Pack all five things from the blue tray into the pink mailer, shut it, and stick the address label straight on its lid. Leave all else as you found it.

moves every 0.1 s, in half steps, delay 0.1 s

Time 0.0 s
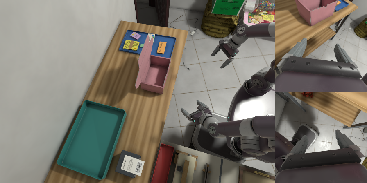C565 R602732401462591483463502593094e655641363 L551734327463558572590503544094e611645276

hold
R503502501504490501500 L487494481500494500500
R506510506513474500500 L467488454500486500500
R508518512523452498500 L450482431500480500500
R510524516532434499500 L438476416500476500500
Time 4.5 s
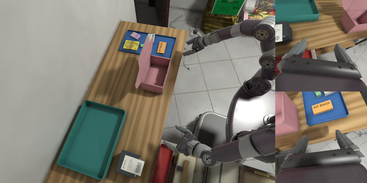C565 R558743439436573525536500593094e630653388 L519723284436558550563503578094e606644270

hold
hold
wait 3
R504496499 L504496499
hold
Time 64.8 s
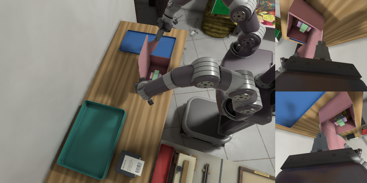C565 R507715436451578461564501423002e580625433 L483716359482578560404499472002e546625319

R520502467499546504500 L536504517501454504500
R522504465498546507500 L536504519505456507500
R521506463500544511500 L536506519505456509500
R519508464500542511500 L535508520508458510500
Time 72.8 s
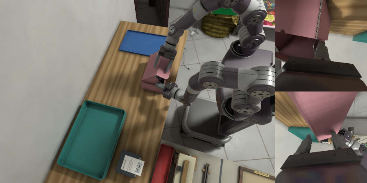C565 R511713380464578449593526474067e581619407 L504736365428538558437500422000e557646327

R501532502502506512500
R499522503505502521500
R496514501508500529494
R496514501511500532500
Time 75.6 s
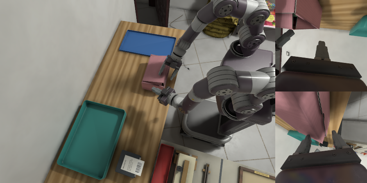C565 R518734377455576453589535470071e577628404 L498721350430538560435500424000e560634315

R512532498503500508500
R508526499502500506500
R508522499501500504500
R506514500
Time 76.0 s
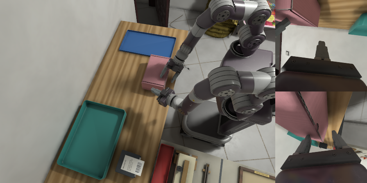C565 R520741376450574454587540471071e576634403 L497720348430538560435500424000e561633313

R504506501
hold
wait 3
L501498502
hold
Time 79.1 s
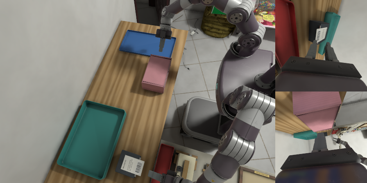C565 R512719417478565427596500471000e572637435 L493731237417550526453413515030e567652262

hold
L502498499
hold
hold
hold
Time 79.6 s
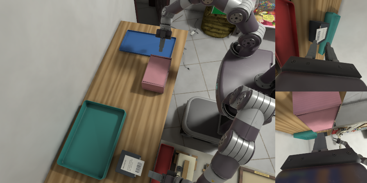C565 R512719417478565427596500471000e572637435 L493731237417550526452413515030e567652261

hold
R503500503
R502500506
hold
R503498501
hold
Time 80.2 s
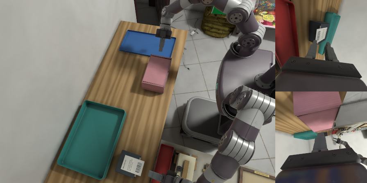C565 R512719417478565427596500471000e572638435 L493731237417550526452413515030e567652262

hold
L487516511500500500497
L471536519500498500497
L458550525
L455554529
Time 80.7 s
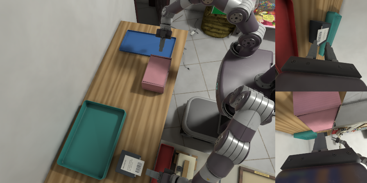C565 R512719417478565427596500471000e572637435 L489736239417550526452413514027e565655262

L457542524
L466524516
L474504511
L482492509
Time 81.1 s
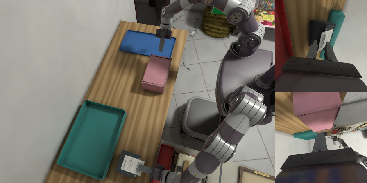C565 R512719417478565427596500471000e572637435 L480745243417550526452413514027e558664263

L491490505
hold
L501498502
L503498501500500500473
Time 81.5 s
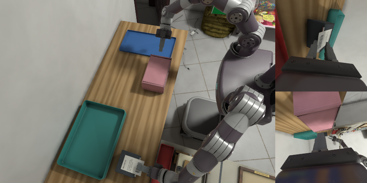C565 R512719417478565427596500471000e572637435 L478744244417550525452413514027e557663264

hold
hold
hold
L504502501
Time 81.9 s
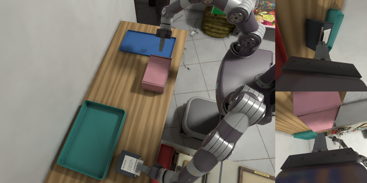C565 R512719417478565427596500471000e572637435 L477743244417549525453413514000e557663264

L506484500
L508458499
L510432499
L511424500
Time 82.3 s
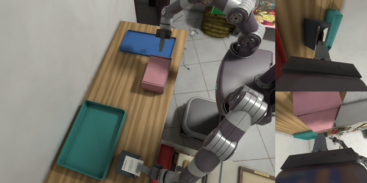C565 R512719417478565427596500471000e572637435 L478737244417550525452413514000e558660265

L508430499
L506442500
L504466501
hold
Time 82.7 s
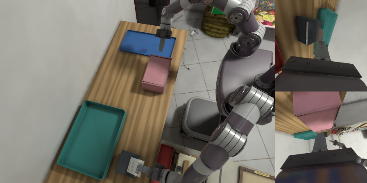C565 R512719417478565427596500471000e572637435 L480724244417550525452413514000e561649267

hold
hold
R498512488 L506492536500510500500
R496524478 L512486576500522500500
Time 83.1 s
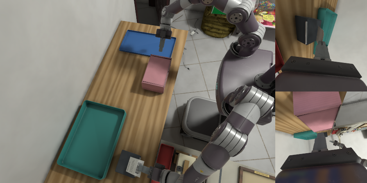C565 R512719417478565427596500471000e572637435 L480724244417550526452413515000e561648267

R498518484e492508494 L515480609500532500500e503478537
R500506494e495504498 L519478631500538500500
R502500499e498502501 L522478641501542502500
Re498502501 L523480643501544502500
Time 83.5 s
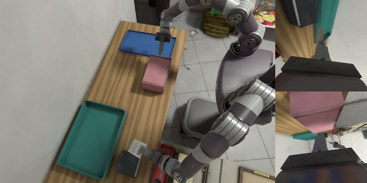C565 R511723414478565427596500471000e570639434 L483720268426550544457414526000e562643275

L525482642500546500500
L525482642502546499500
L526486639502544499500
L527488641502544499500
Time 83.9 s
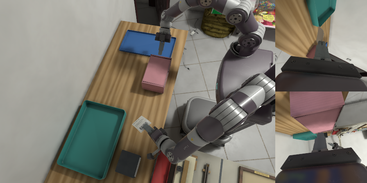C565 R511723414478565427596500471000e570639434 L487717298443550565467414538000e560638285

L526490639503544501500
L526492639501544502500
L527496637500544500500
L527496637500544500500
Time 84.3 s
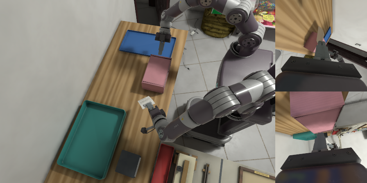C565 R511723414478565427596500471000e570639434 L492716328466550579481414546000e556635296

L526500635502544499500
L526502635502544499500
L528504632503544501500
L528506632501542502500
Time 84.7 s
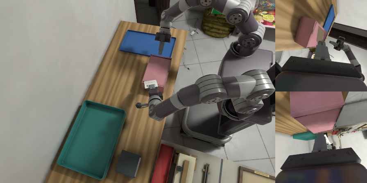C565 R511723414478565427596500471000e570639434 L498716356493550586496414550000e550637308

L527508630500542500500
L525510625502540499500
L520508599503532501500
L516504569501522502500
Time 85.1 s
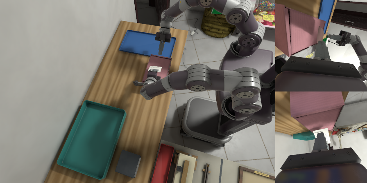C565 R511723414478565427596500471000e570639434 L503719383519550584511414549000e543643323

L508500535500512500500
L505500513
hold
hold
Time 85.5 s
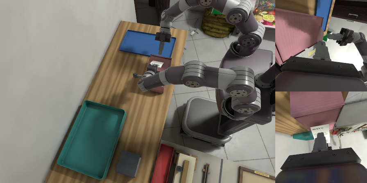C565 R511723414478565427596500471000e570639434 L504719390526550582515414548000e541646329

L502498499
hold
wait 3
R501498497 L501498497
hold
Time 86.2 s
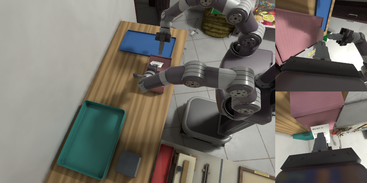C565 R511723414478565427596500471000e570639434 L504719390526550583515414548000e541646329

R501498497 L503498497
hold
L502498499
L502502499
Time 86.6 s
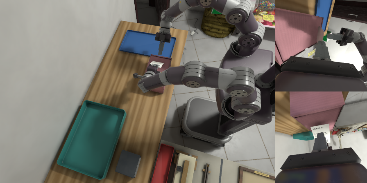C565 R511723414478565427596500471000e570639434 L504719390526550583515414548000e541646329

L509520501
R501500496 L513538502
R497512480 L509544497
R493528462 L502542487
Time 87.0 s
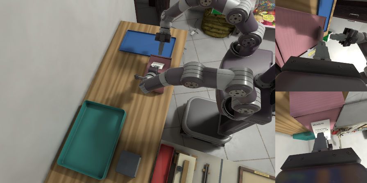C565 R511723413478565427596500471000e570639433 L506725390526550582515414548000e540648329

R490538455 L498540482
R490540459 L498534482
R494538470 L499530485
R498534484 L501526491
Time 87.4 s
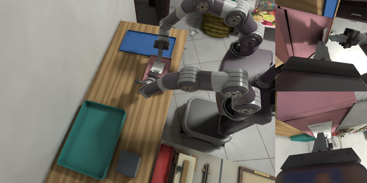C565 R508732404478565427596500471000e566643430 L505733387526550583515413548000e538654328

R501530491 L501514496
R501522497
R502512499
R504508501500500500500
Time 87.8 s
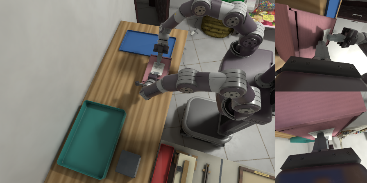C565 R508737403477564427596500471000e564648429 L505736386526550583515414548000e537657328

hold
hold
L502500499500500500510
hold
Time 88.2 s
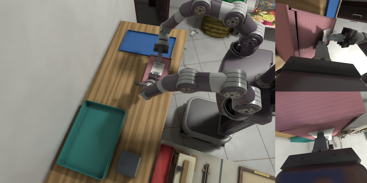C565 R508737403477564426596500471000e563648430 L505736386525550583515414548000e537657328

hold
hold
L499498496
L494496477
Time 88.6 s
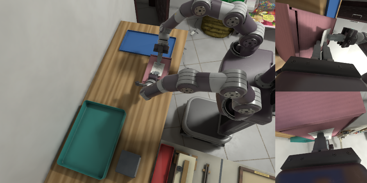C565 R508737403477564426596500471000e563648430 L505736386525550583515414548010e537657328

L488490453
R503508497 L482472438
L480454433500500500530
L479438429e506472458
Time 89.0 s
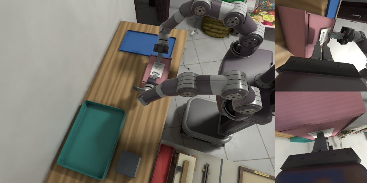C565 R508737403477564426596500471000e563648430 L502732376525550583515414548010e536656323

R503504497 L479432429e507472459
R500490489 L482440436e506478464
R496476476 L485456450
R490478459 L494476472
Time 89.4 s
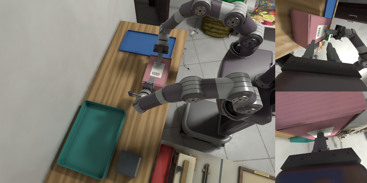C565 R507736401478564427596500471000e564648429 L497720362525550583515414548040e538650314

R488494449 L501488491
R491512463
R497520484
R501516497
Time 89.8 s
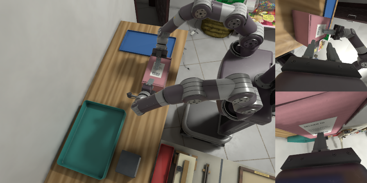C565 R505736393478564427596500471000e562647423 L497718359525550583515414548040e538648312

R502504499
R500490489
R496476478
R491480463
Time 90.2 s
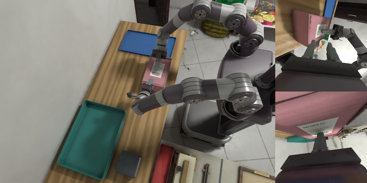C565 R504736391478564427596500471000e562647422 L497718359525550583515414548040e538649312

R490496453
R492512467
R497520486
R501516497
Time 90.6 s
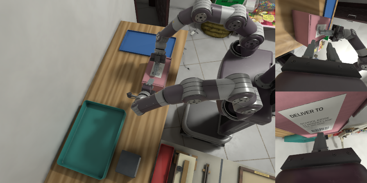C565 R502736383478564427596500471000e561647417 L497718359525550583515414548040e538648312

hold
hold
R503506501
hold
hold
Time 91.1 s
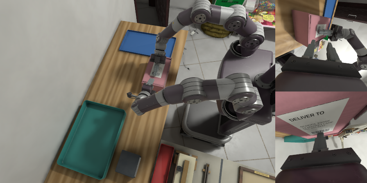C565 R502737383477564426596500471000e560648417 L497718359525550583515414548040e538649312

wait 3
L501500502
hold
L501498502
hold
hold
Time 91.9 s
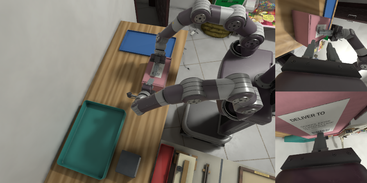C565 R502737383477564426596500471000e560648418 L497718359525550583515414548040e538649312

R506482506502500499540
R510458518502500499540
R522446543500500500532
R535452568
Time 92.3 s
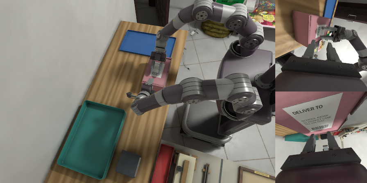C565 R503732386477564427596500471050e562645418 L496718359525550583515414548040e538649312

R540456583
R540458590
R540460590
R541460585
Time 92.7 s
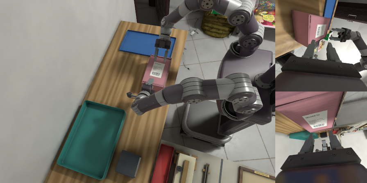C565 R511723404477564427595500470050e569637427 L496718359525550583515414548040e538649312

R535468570
R527476552
R514486529
hold
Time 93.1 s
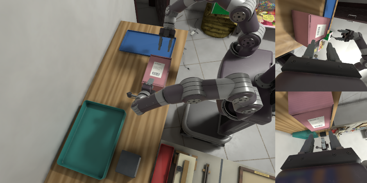C565 R518717417477564427596500470050e575633434 L497718360525550583515414548040e538649312

hold
hold
hold
hold
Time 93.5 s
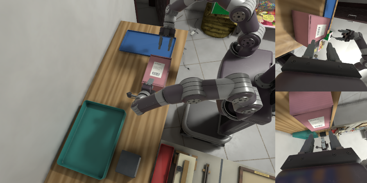C565 R518716417478564427596500471050e575633435 L496718360525550583515414548040e538649312

R503498501
hold
hold
hold
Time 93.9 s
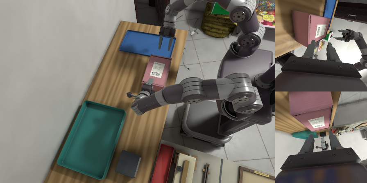C565 R518716418478564427596500471050e576633435 L496718360525550583515414548040e538649312

done
